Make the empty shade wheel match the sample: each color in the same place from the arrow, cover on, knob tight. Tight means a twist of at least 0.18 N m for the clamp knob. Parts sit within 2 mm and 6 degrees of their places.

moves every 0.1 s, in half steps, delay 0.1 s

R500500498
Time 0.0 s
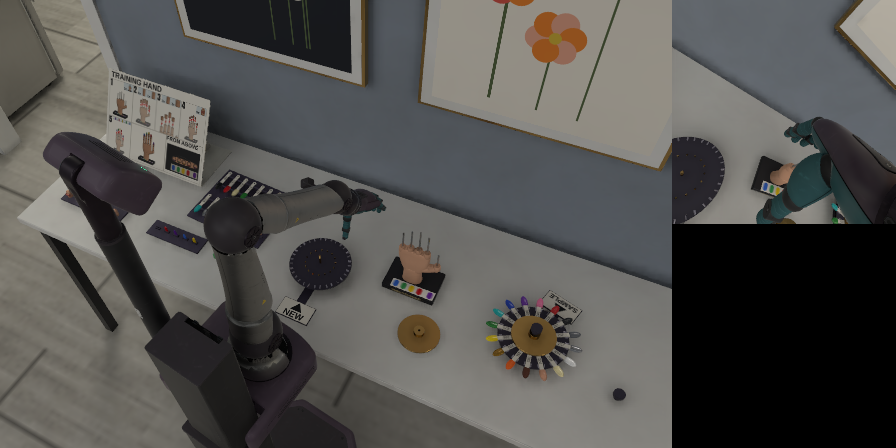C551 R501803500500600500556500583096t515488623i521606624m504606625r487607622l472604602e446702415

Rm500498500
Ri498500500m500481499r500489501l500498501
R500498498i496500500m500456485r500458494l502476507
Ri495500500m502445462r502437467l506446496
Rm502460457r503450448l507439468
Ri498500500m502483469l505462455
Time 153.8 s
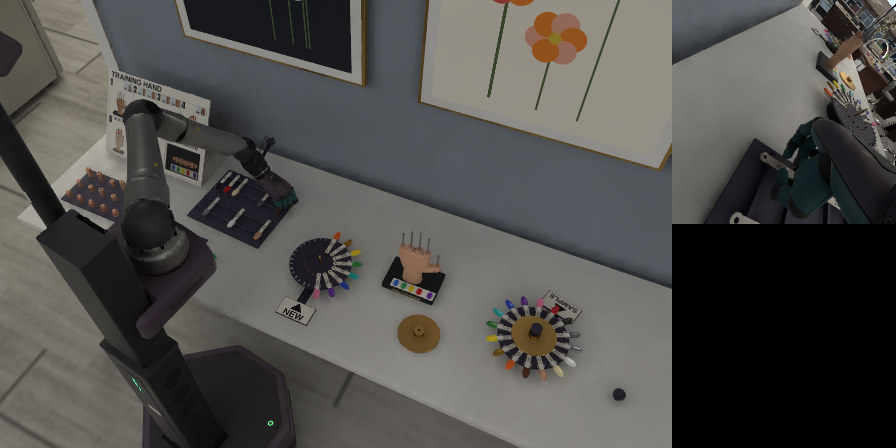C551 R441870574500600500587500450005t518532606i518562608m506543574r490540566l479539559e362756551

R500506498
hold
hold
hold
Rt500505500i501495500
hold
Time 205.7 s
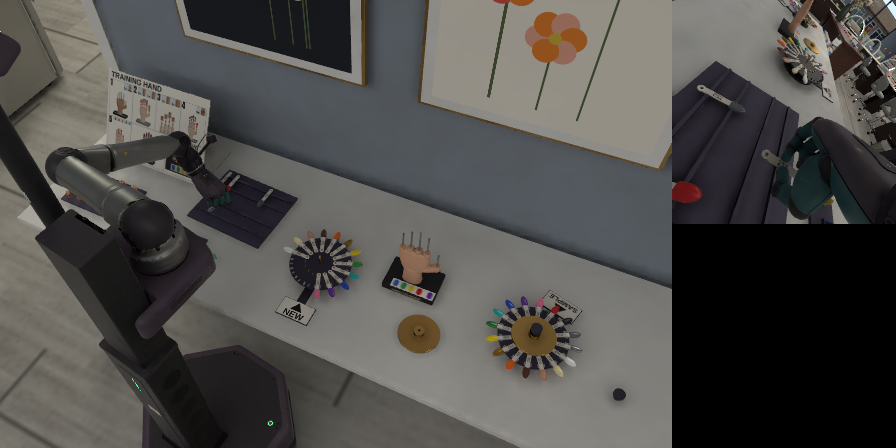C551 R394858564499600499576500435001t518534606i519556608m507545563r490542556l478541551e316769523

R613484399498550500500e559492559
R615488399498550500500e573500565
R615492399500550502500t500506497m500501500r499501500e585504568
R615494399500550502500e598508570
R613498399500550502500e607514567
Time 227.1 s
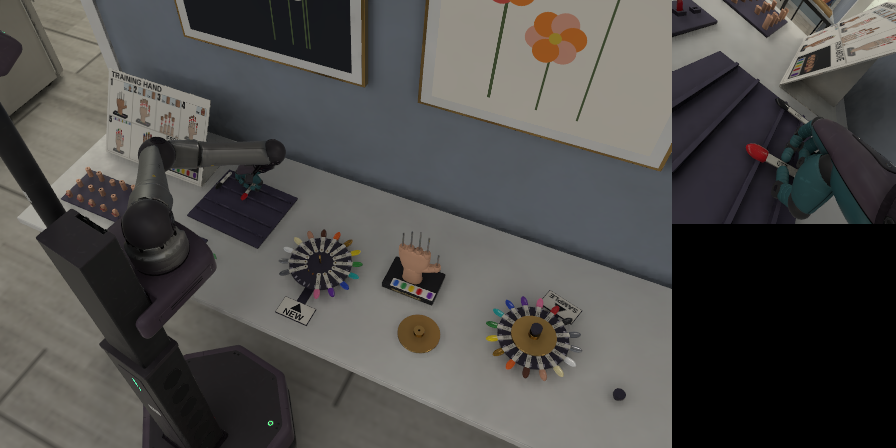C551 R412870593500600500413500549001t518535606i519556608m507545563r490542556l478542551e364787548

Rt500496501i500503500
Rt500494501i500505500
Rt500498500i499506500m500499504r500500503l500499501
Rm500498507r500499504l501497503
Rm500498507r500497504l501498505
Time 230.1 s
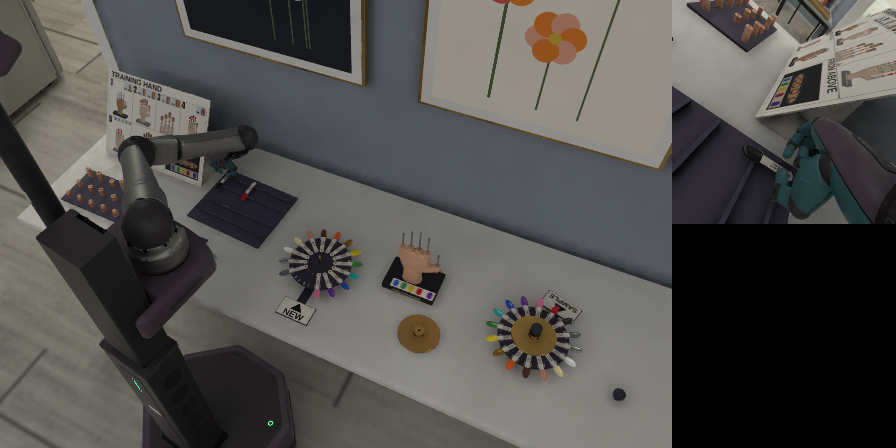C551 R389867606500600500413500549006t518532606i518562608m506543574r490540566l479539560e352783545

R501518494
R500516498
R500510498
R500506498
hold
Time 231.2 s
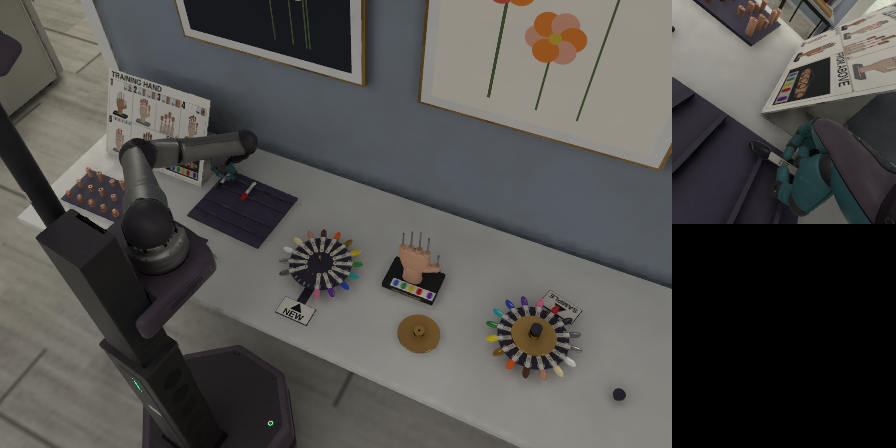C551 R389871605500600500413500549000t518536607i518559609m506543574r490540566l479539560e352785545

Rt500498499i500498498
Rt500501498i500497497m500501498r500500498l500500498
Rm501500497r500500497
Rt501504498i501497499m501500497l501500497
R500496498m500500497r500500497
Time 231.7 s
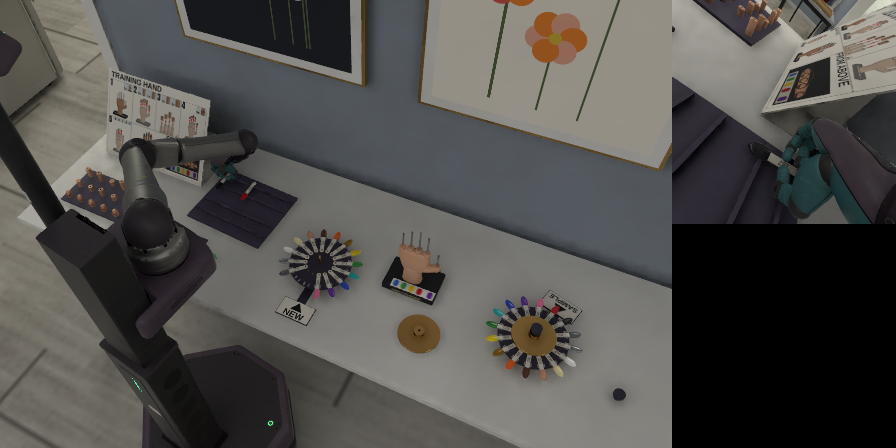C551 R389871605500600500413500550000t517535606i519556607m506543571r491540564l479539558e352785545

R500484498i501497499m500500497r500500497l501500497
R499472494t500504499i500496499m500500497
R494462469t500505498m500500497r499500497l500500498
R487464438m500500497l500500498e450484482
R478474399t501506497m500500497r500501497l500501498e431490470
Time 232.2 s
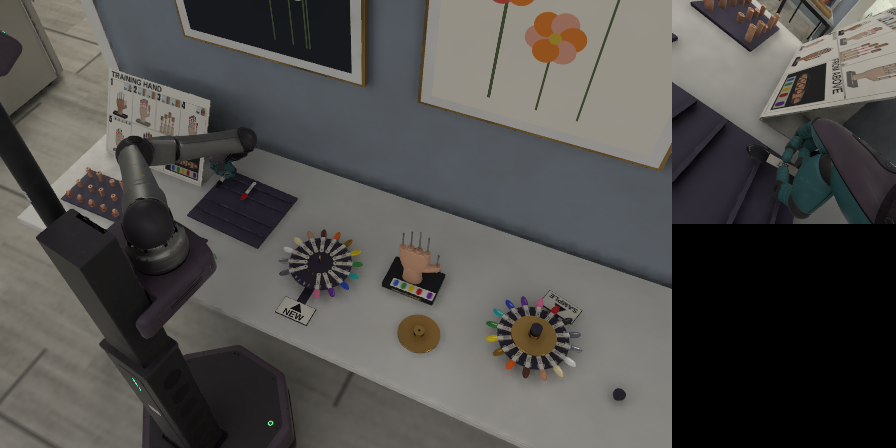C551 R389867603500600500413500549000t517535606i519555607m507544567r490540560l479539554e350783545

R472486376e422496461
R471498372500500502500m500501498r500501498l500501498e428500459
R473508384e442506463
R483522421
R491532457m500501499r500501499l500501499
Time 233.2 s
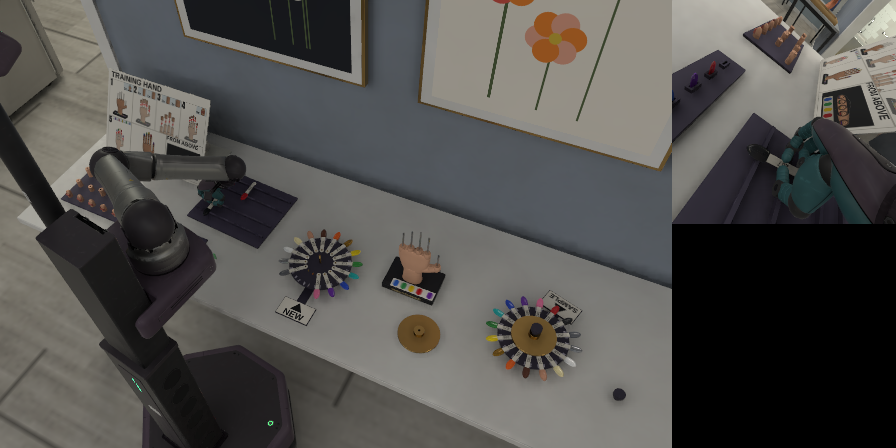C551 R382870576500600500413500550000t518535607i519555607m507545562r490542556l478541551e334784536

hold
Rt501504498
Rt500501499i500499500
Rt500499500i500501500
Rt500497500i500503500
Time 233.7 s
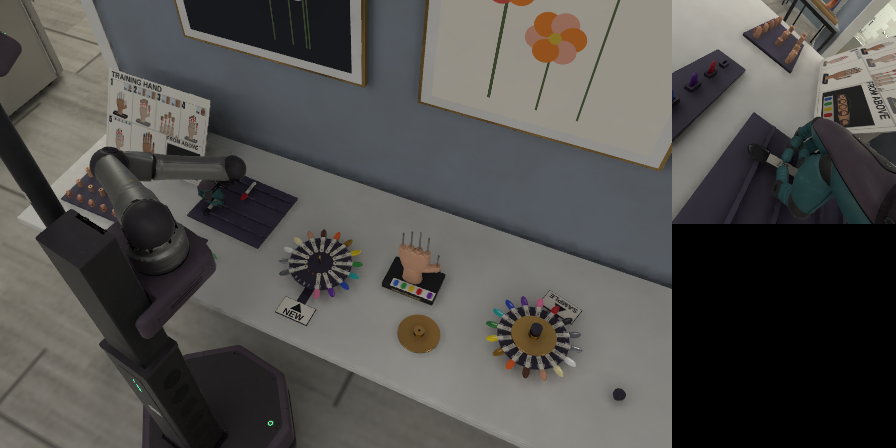C551 R383870576500600500413500550000t518535607i519555608m507545562r490543556l478541551e335784536

Rt500495501i499506500
Rt500496500i499507500m500499505r500500503l500499504
Rt500498499m500498507r500499503l500499503
Rt500500499m500499508r500498507l501498505
Rm500500506r500499504l500500503
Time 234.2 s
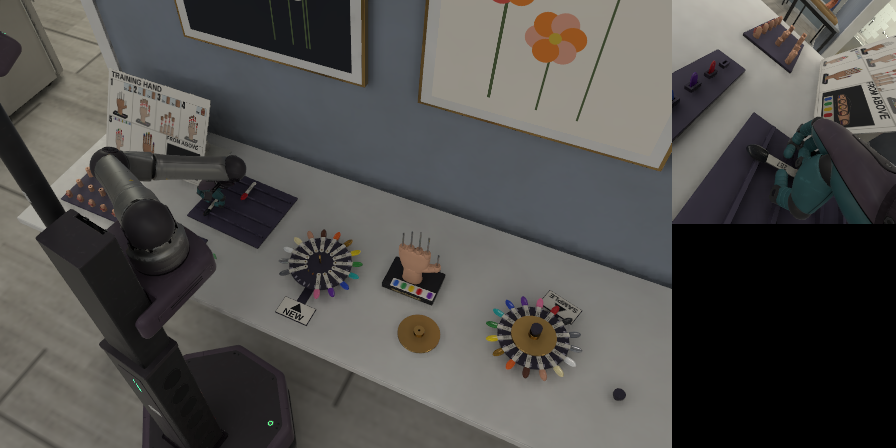C551 R383870576500600500413500550008t518530606i518563607m507544568r490542559l478540554e334784536

R500494498m500500504l500500503
R500490498r500500502l500500503
R500480498m500500502l501500502
R500474498r500500502
R500476498r500500502l501500501
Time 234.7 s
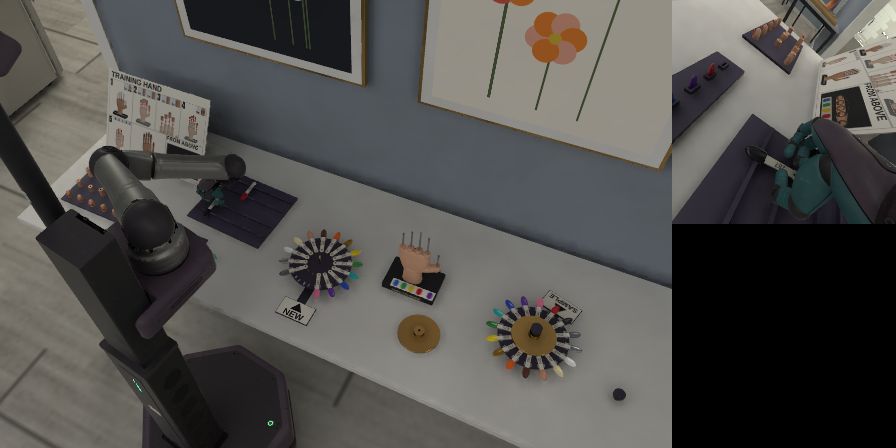C551 R383869576500600500413500550008t518531606i518563608m507543574r490541564l478540558e334783536

hold
Rl500499501
hold
Rr500500501
hold
R505498495500506500500t500501500i500499500e495504495
R511496491500516500500t500504499i500496499m500500498r500500498l501500498
R520494486500536500500t500501500i500499500m499500500r500499500l501500500
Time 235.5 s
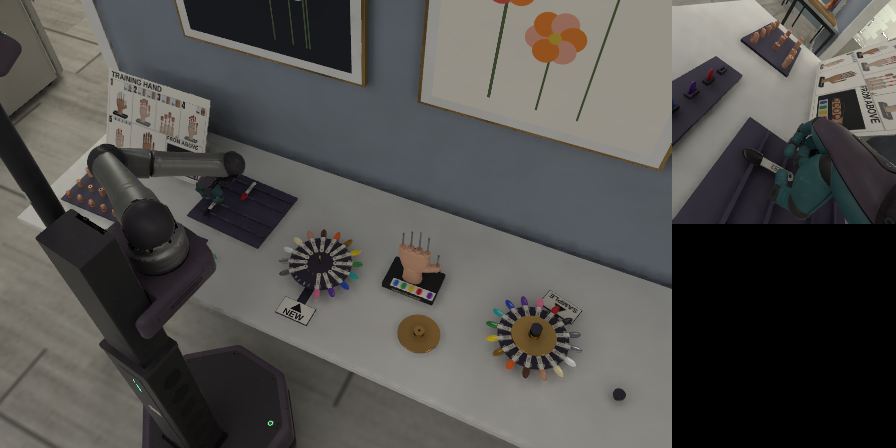C551 R383866576500600500413500550008t518531606i518563608m507543574r490541566l478539560e334781536

R532494482500558500500t500503499i500497499m500500498r500500498l500500499
R543494479500580500500t500499501i500501501m500500501r500500501l500500501e484462498
R551496476500598500500e480456496
R555496478500610500500e479448493
R554496482500616498500e473438489
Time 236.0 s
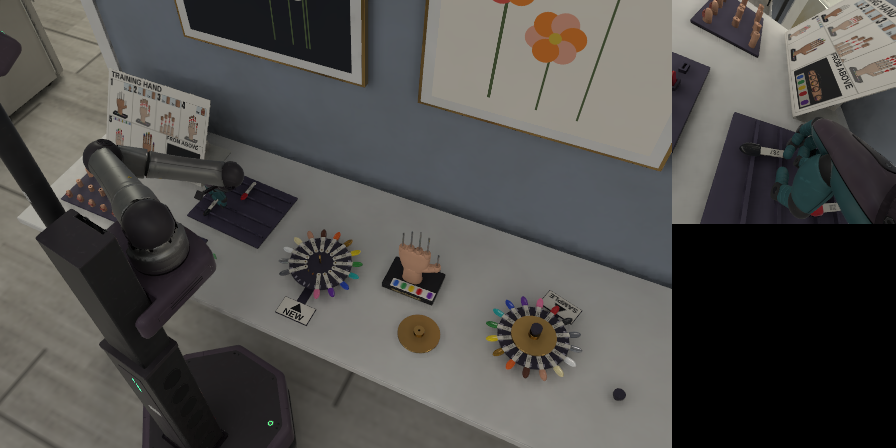C551 R389866573499600500442500581005t518533606i518561608m506543573r490540566l479539559e332776536

R554496490500618498500e473430487
R549496496500620498500e472426485
R546496501500622500500
R541498509498622500500e482428484
R538498517498622500500e491432489
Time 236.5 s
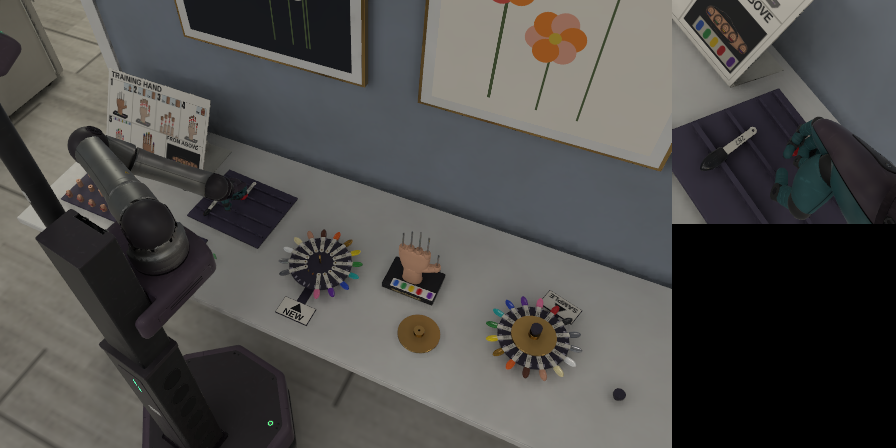C551 R400865572499600500523500597006t518532607i518562608m506543574r490540566l479539560e328762535

R535498524498620498500e516428504
R532498532498620496500
R530496540498620496500e642378563
R526494549500620496500e698386576
R525490559500618496500e719424570
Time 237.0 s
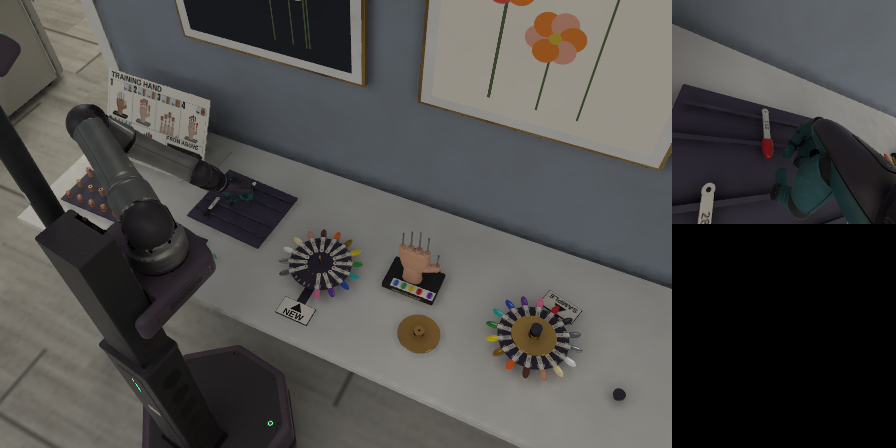C551 R407866576498600499589502545006t518532607i518562608m506543574r490540566l479539560e336744538

R522488565500612496500e711468555
R517488564500604500500e682510542
R512494552500586500500e637538530
R508506535500562500500e590548521
R504512517500536500500e553540512
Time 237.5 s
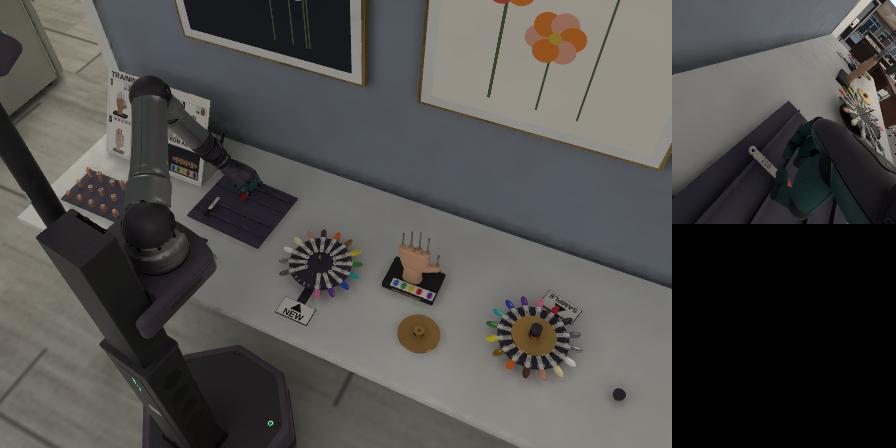C551 R411865588500600500595500469006t518532607i518562608m506543574r490540566l479539560e376737550

Re525524507
R502502502
hold
hold
hold
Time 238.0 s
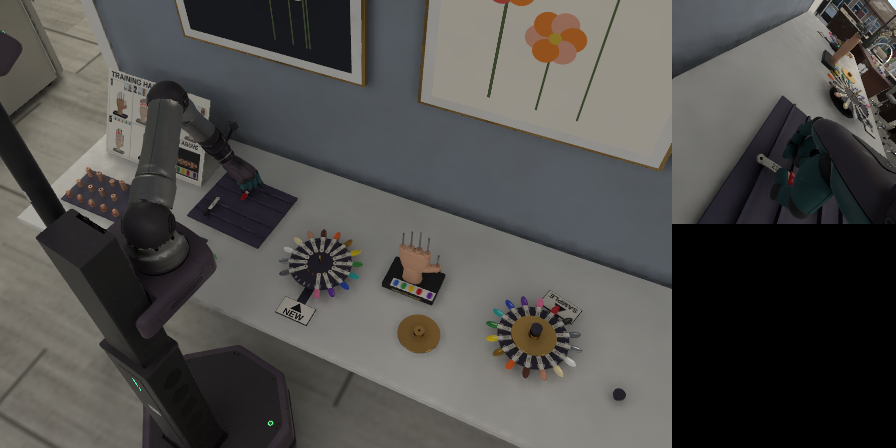C551 R412867591500600500589500454006t518532607i518562608m506543574r490540566l479539560e382742551

R498506498500502502500
R498512498e512516503
R498518498e518520504
R500518498e518520504
R502514496e512516503
R500512496e506514503
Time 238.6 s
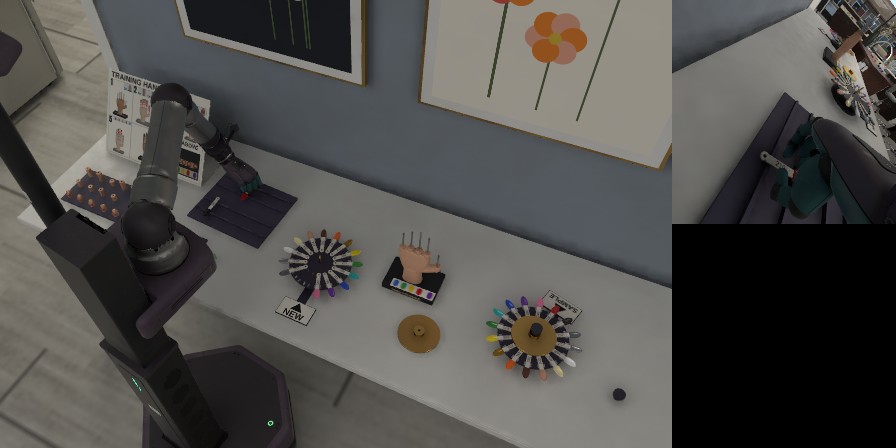C551 R412869591499600500588501453006t518532607i518562608m506543574r490540566l479539560e385744551

R500506498
hold
hold
hold
Rt500505500i501495500
hold
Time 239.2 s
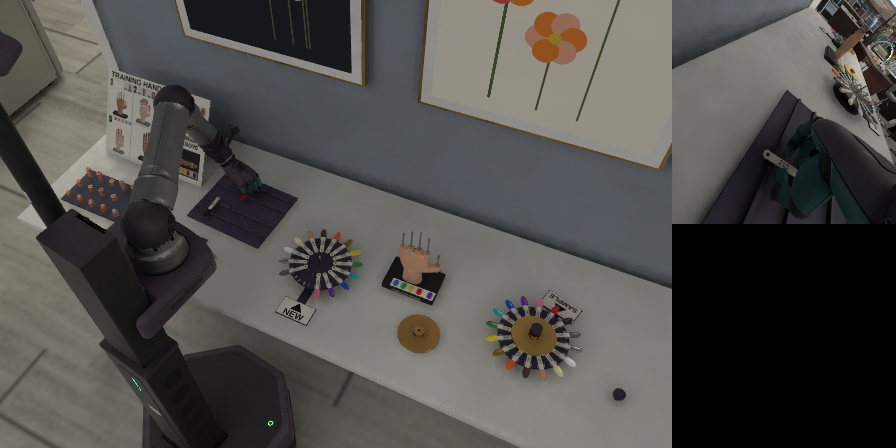C551 R412871591499600500588501453006t518532607i518562608m506543574r490540566l479539560e385746552

Ri500495500
Rt500500499i500497500
Ri500498498
Rt500501498i500496497m500500497r500500497l501500498
Rl501500497
Rt501504498i501496498m500500497r500500497
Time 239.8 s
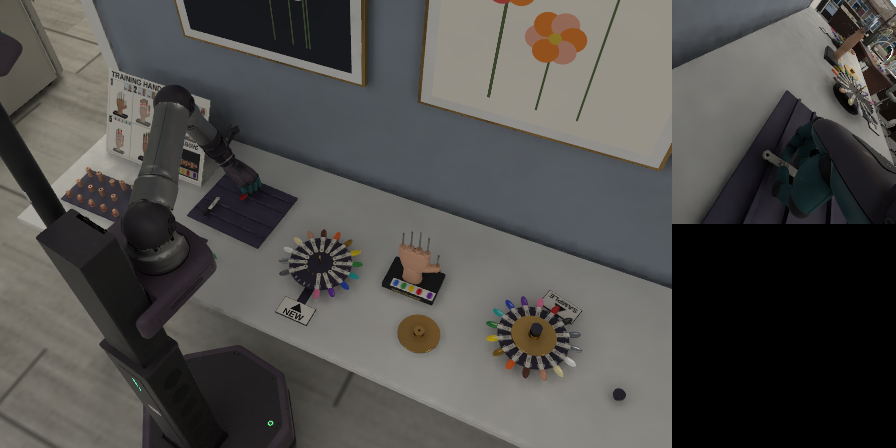C551 R412871591499600500588501453001t518535606i519557607m506543573r490540565l479539559e385746552

R500496498t501505498m500500497r500500497l501500497
R500490498m500500497r500500497
R500482498t500505498m500500497r500500497l500500498
R500474496m500500497r500501497l500500498
R500470496m500500497l500501498
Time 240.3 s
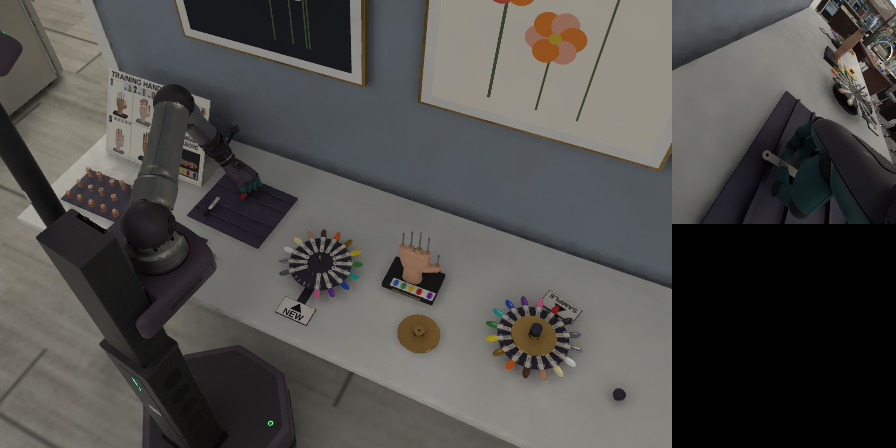C551 R412870591499600500589501453000t518535606i519557607m507544568r490540560l479539555e385745552

R500476496
Rm500500497r500501498l500501498
hold
hold
R505484493m500501499r500501499l500501499
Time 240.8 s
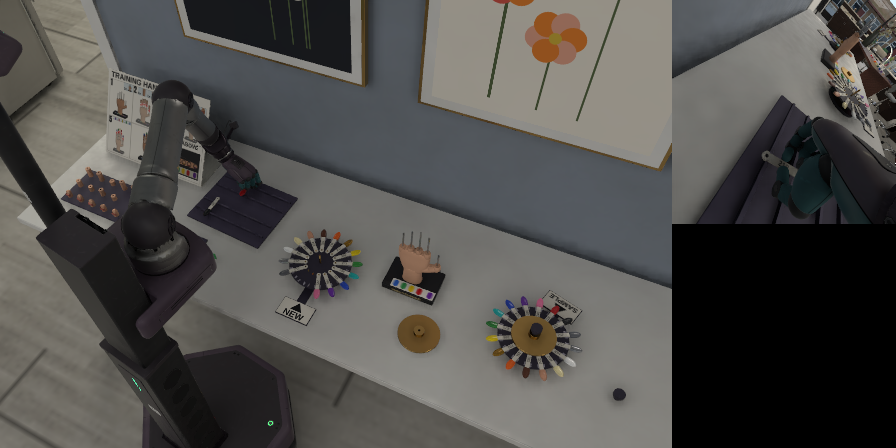C551 R412866591499600500589501453000t518535606i519557608m507544564r490542557l479540552e386742551

R510472481
R526460453
R544458421498500500500
R562460386e520422470
R574464366e522424466
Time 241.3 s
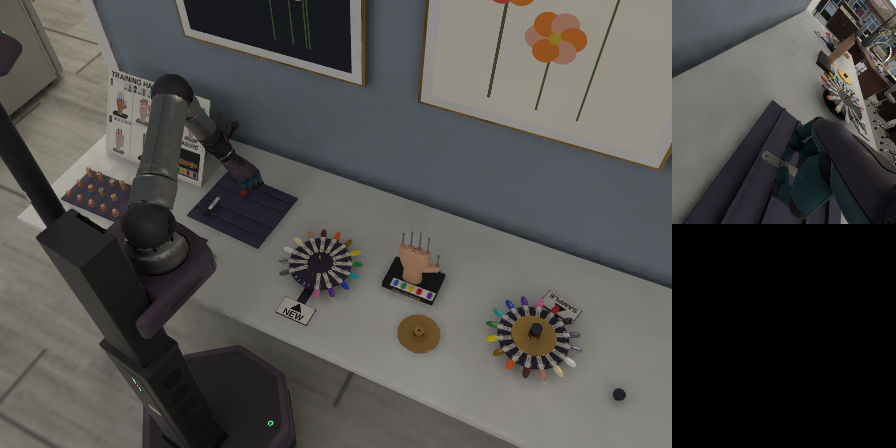C551 R415861585499600500588501453001t518535606i519557608m507545563r490542556l478541551e388734549

R580472352498500502500e522432466
R584478349e524444471
R585484347498498502500
R585488347
R583492345
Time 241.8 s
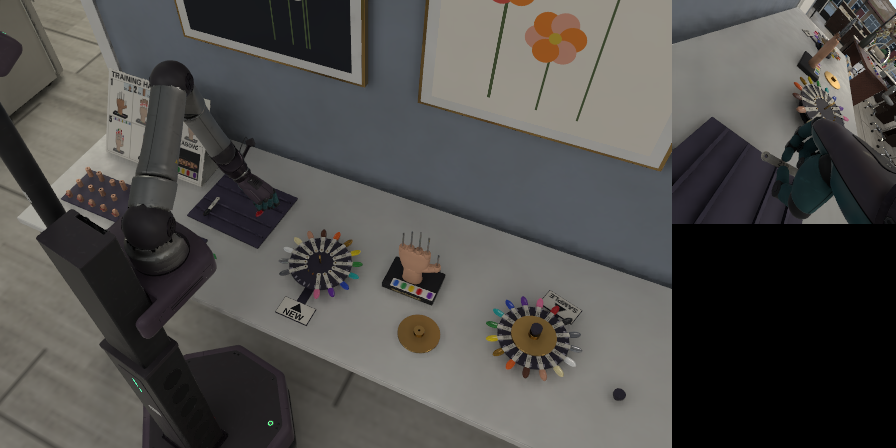C551 R431856556499600499589501454001t518535606i519557608m507545563r490542556l478541551e392720542

R583494345498500500500e510500497
R583498347496500500500e495520511
R580502348e470552531
R573506360498500502500e429598554
R566506371498500502500e392654566
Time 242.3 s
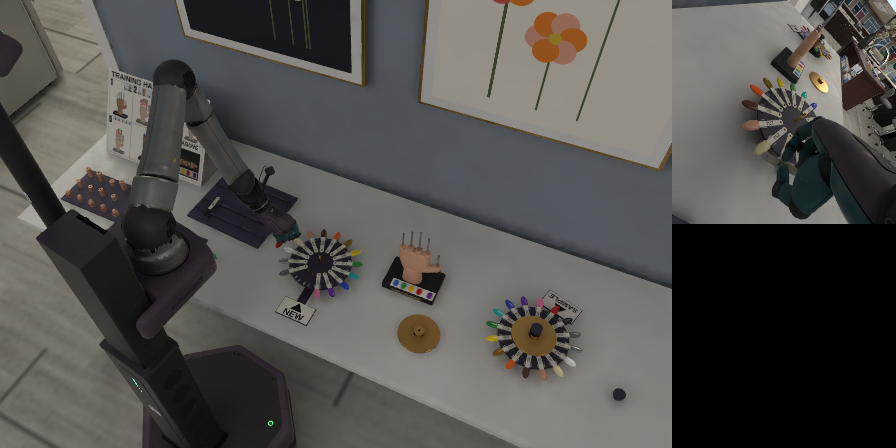C551 R448855524498600497589500455001t517535606i519557608m507545563r490542556l478541551e393721542

R560506382e394688560
R562510388e433700542
R560516398
R547526425
R530530453
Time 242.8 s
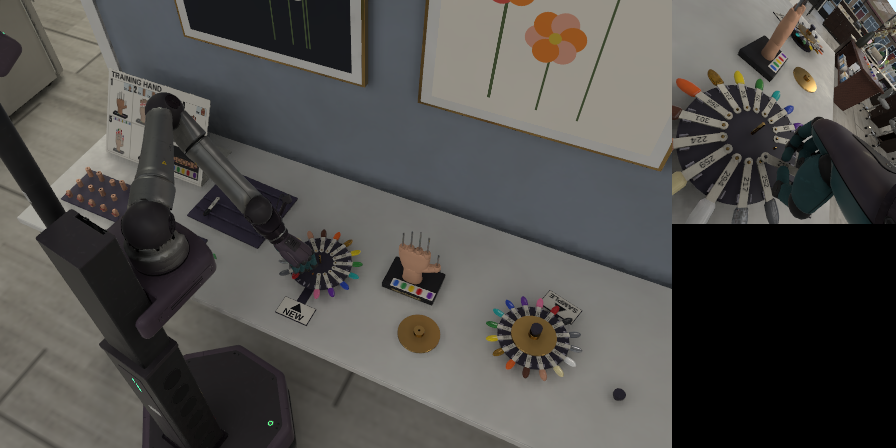C551 R461858499497600496589501455001t517535606i519557608m507545563r490542556l478541551e378756553

R513524479
hold
R500504496
hold
hold
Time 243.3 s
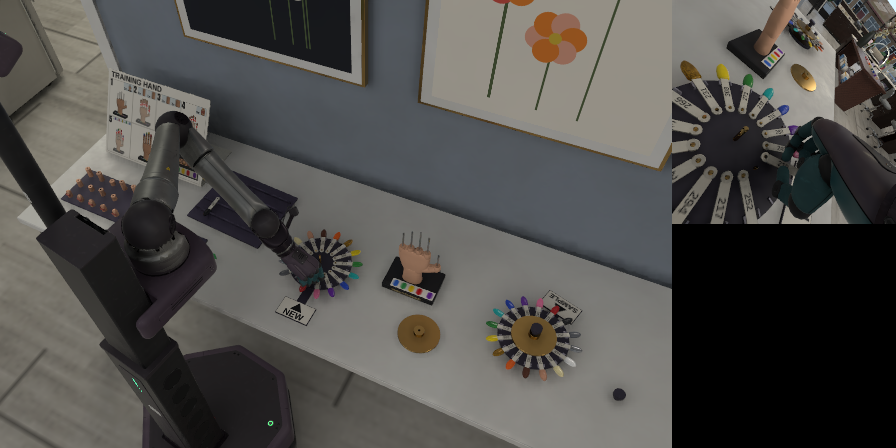C551 R465862493498600497589501455001t517535606i519557608m507545563r490542556l478541551e379768553

hold
R498502496509504495500
R498504496517510490500
R500504496518510488500
R500504498513506493500
R500508498506502497500
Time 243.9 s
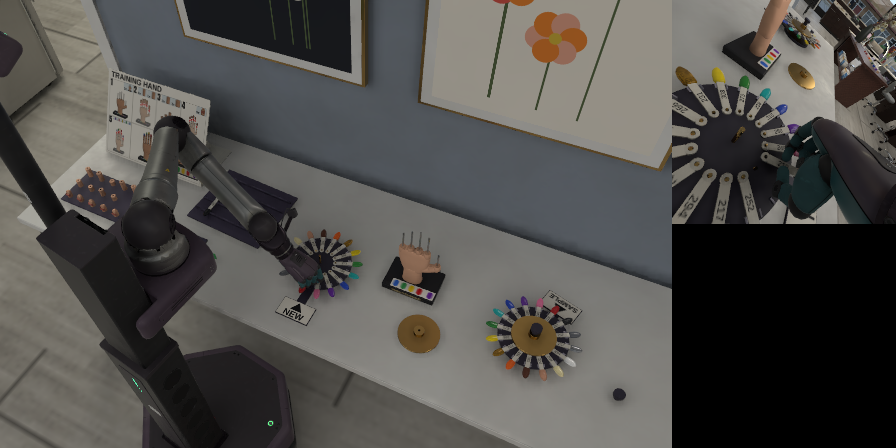C551 R465862493502600503587500451001t517535606i519557608m507545563r490542556l478541551e377773553

R500510496504500498500
R500512496
R500510496
R500508498
hold
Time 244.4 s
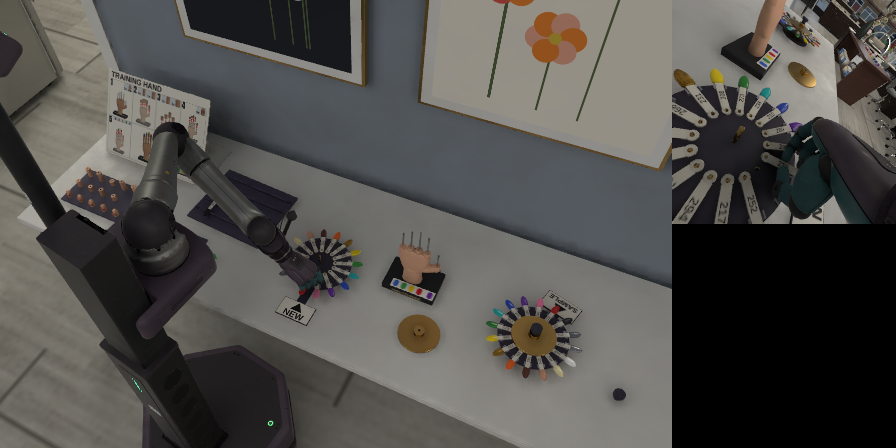C551 R465864493504600506587500451001t517535606i519557607m507545563r490542556l478541551e376777552

hold
hold
Rt500502499i500498500
R500500498t500499500i500499500
Rt500498500i500502500
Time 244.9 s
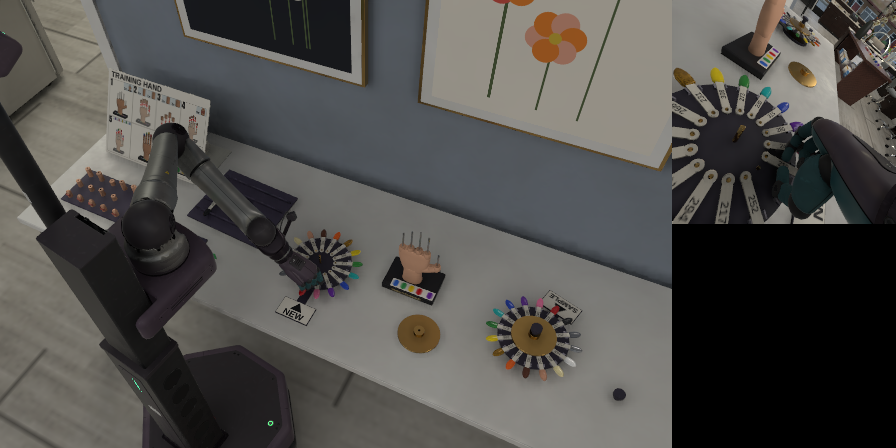C551 R465865493504600506587500451001t517535606i519557608m507545563r490542556l478541551e376777552

Rt500496500i500504499
Rt500498500i500504500
hold
R500490498
R498476502
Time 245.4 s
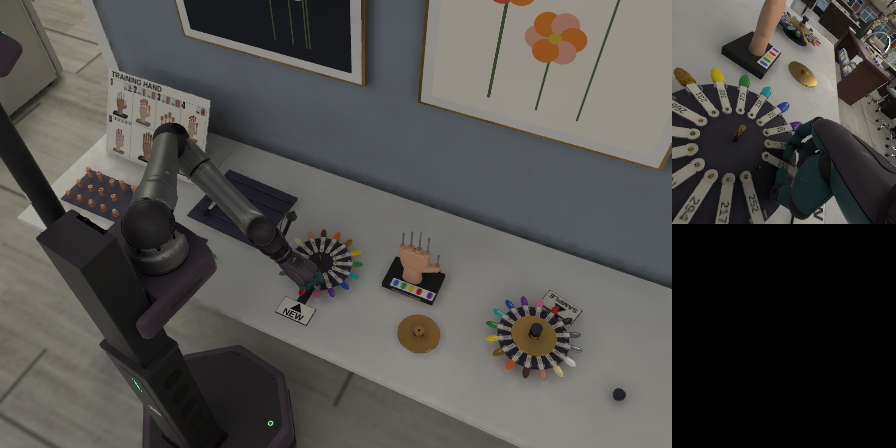C551 R465865493504600506587500451005t517532606i519560607m507545563r490542556l478541551e376777552

R480464520i499502500m500500502r500499501l500499501
R450462546500498500500m500499506r500499504l501498503
R418468579498498502500l501498505
R393476602m500500506r500499507
R379484617498498502500m500500506
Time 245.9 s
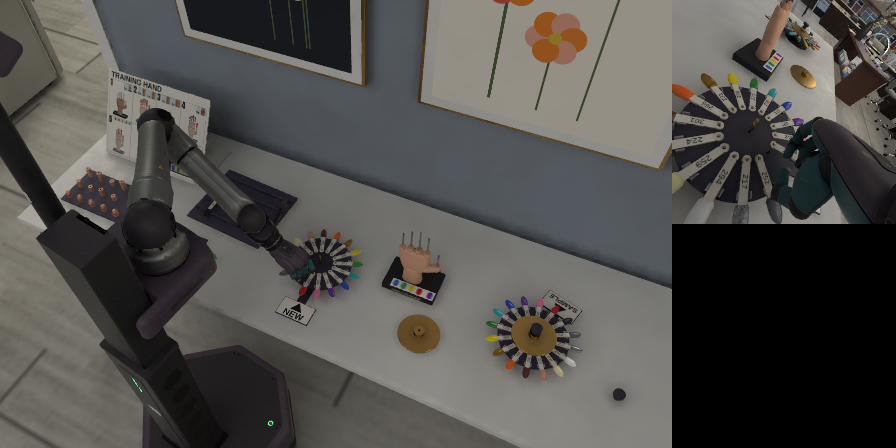C551 R456858502503600506587500451006t517532606i518562607m507544568r490541560l479539555e369765552

R375490622498496502500r500499504l500500502
R374492626498496502500e534322454
R374494626498496502500r500500501l500500502e547358457
R372496626498496502500m500500501l500500502e538402464
R371498624496498504500e521442476
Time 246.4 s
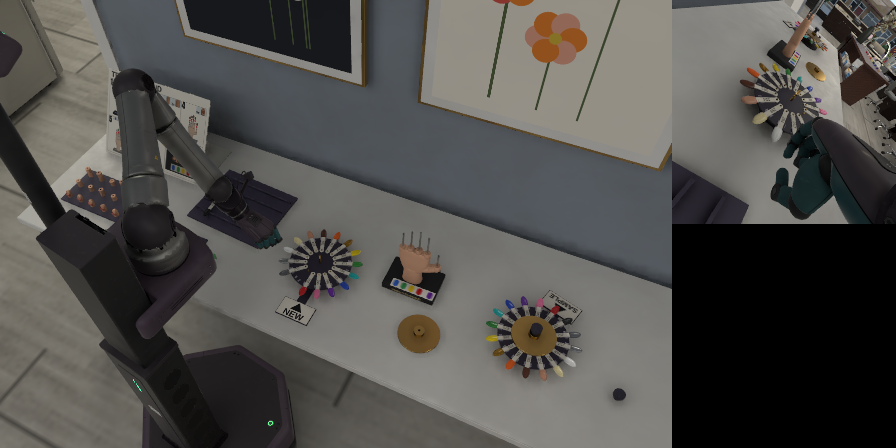C551 R430857528503600504588500453006t517532606i518562607m507543573r491540565l479539558e367728545

R371502624496498504500
R371506622496498504500
R373512622e485518506
R373516622498496502500e488530513
R377522616e495546522
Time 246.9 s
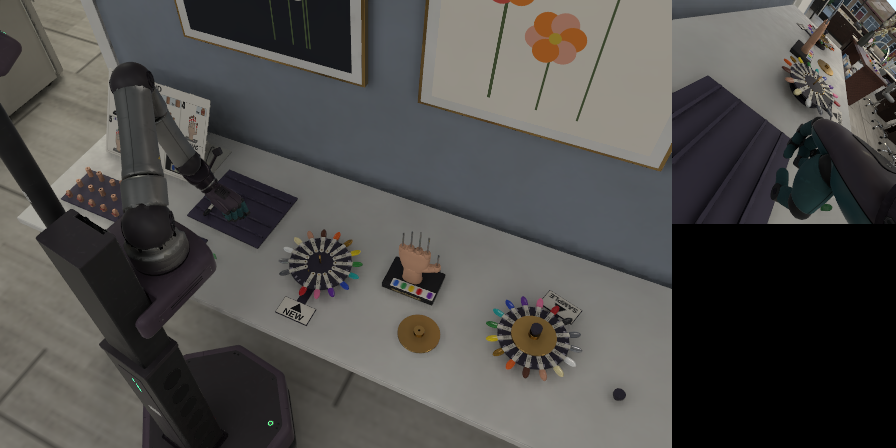C551 R404858555501600501589499455006t517532606i518562607m507543574r491540565l479539559e368721542

R387526607498498504500e495558526
R411534584
R439542555
R469538526e500548518
R487524509502498500500e505528511
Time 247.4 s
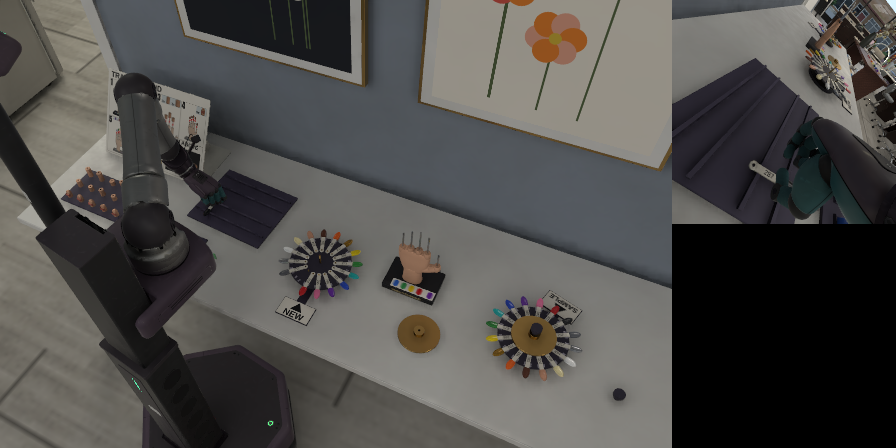C551 R384865574500600499590500456006t517532606i518562607m507543574r491540565l479539559e366732546

R498510502e507512505
Re502506502
hold
hold
R500504498500502502500
R500512498
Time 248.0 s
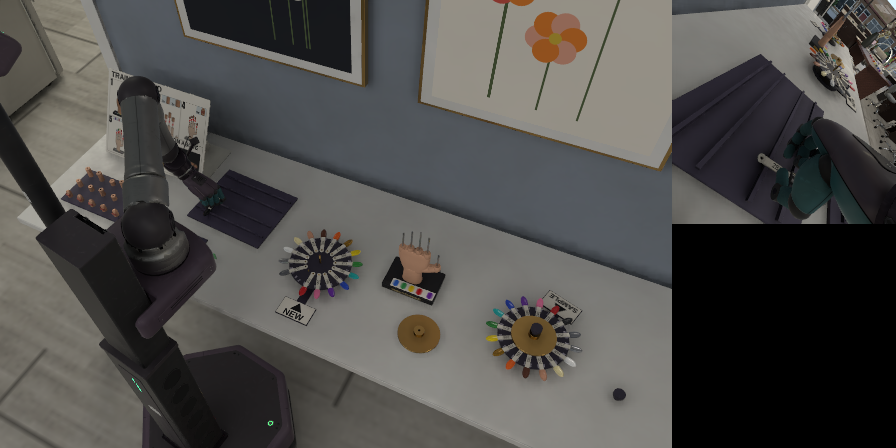C551 R383867575500600500590500456006t517532606i518562607m507543574r491540565l479539559e367736548

R500516498
R500518498
R500514498
R500512498
hold
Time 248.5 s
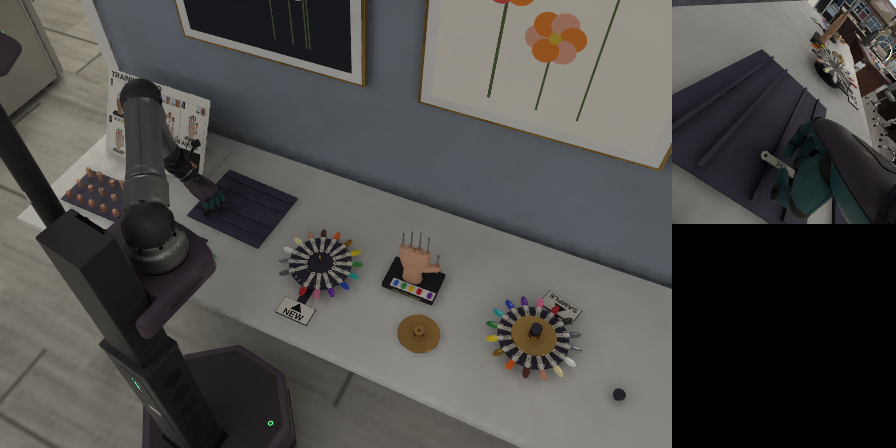C551 R383870575499600500590500456006t517532606i518562607m507543574r491540565l479539559e367738549

hold
hold
hold
Rt500505500i500495500
hold
hold
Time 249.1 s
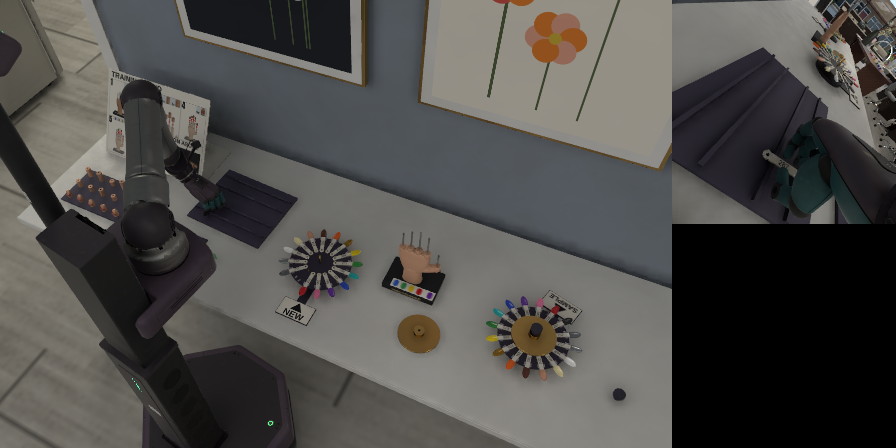C551 R383871575499600500590501456002t517534606i518560608m507543574r491540565l479539559e367739549

Ri500495500
Rt500498499i500498499
Rt501501498i501496498m500500497r499500498l500501498
Rt501503497r500500497l501500497
Rt501505498i501496498m500500497r500500497l501501497
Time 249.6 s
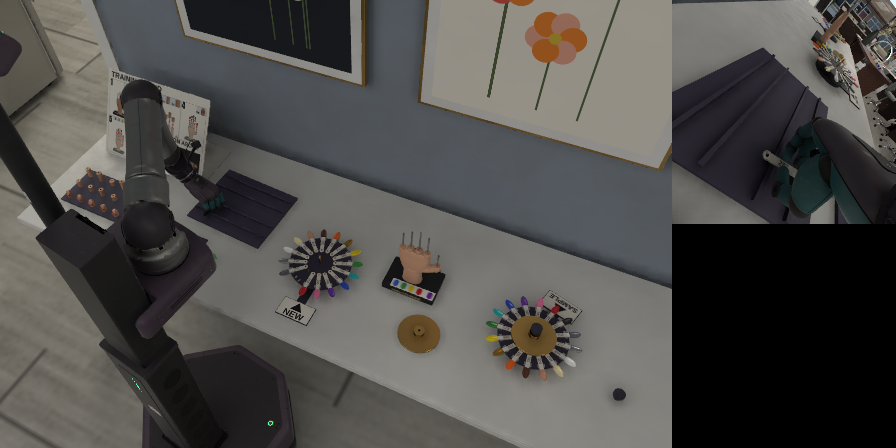C551 R383871575499600500590501456001t518534606i519557607m507543572r490540564l478539558e367739549

R500494498m500500497r500500497l501501498
R500486498m500500497r500500497l500501498
R500478498m500500497r500500497l500500498
R500470496m500500497r500500497l500500498
R502472498
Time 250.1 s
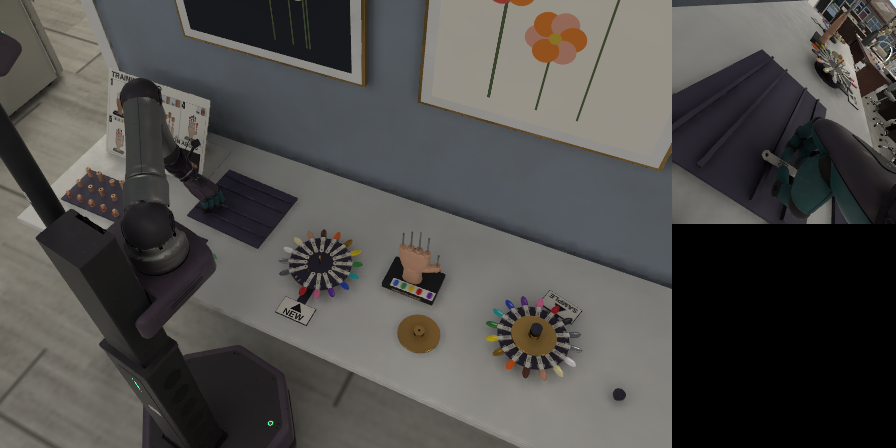C551 R383869575499600500590501456000t518535606i519557607m507543568r490540560l479540554e367738549

R502480498m500500497r500501498l500501498
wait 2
Rm500501498r499501499l500501499
hold
R500496496
R505484493500502500500r500501499e495488495
